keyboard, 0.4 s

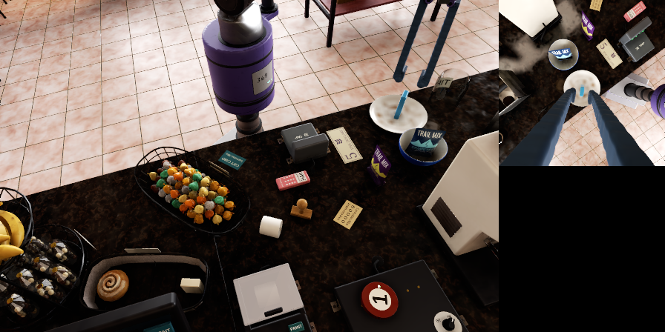R 466 742 880, 0 100 0, -87 0 49, 44. Camera 1847, -7 80 59, 100 9 0

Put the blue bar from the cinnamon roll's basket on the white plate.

> r24
